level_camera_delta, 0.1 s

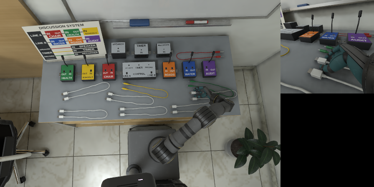R 383 1269 307, -75 67 -1, -1 0 100, 15, tips 13 20 104, 13 59 106, 5 36 63. Base. Camera 1280, 2 97 23, 100 -2 0

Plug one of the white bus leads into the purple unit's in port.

R499502500500500500500t500500500i500500499m500500500 B500500500
